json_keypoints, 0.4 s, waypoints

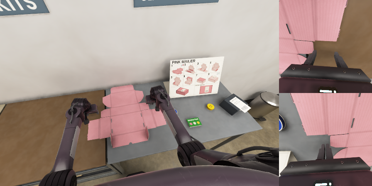R 597 -205 45, 27 0 -96, 0 100 0, 4. L 597 227 44, 27 0 -96, 0 100 0, 60. Base. Head -12 50. Camera 129 -15 771, 62 -13 -77, -20 -98 0
{"right": {"points": [564.8, -205.5, 160.1, 597.5, -217.3, 44.7, 597.5, -193.6, 44.7]}, "left": {"points": [564.7, 227.1, 159.0, 597.4, 267.4, 43.6, 597.4, 187.0, 43.5]}, "base": [0.0, 0.0, 0.000], "head": [-0.202, 0.881]}

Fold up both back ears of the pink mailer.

{"right": {"points": [567.6, -205.2, 147.9, 600.2, -218.6, 32.4, 600.1, -191.7, 32.3]}, "left": {"points": [565.9, 225.5, 146.8, 598.8, 265.8, 31.4, 598.8, 185.4, 31.3]}, "base": [0.0, -0.1, 0.000]}
